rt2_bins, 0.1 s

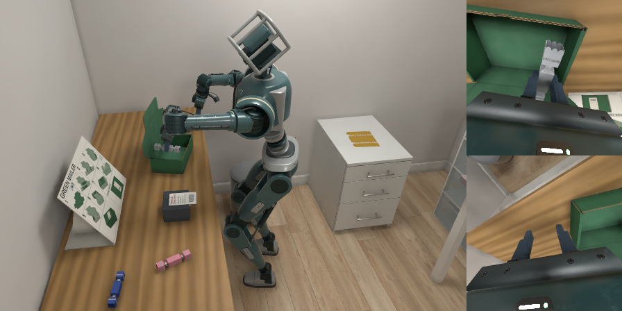R 394 -198 150, 24 2 -97, -5 100 1, 47. L 476 94 120, 24 -2 -97, 7 100 -1, 23. Base. Camera -89 1559 1119, 13 -81 -56, -99 -16 -1

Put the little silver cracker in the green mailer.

0 128 128 128 128 128 128 146 129 125 112 127 128 134 208 128 128 128
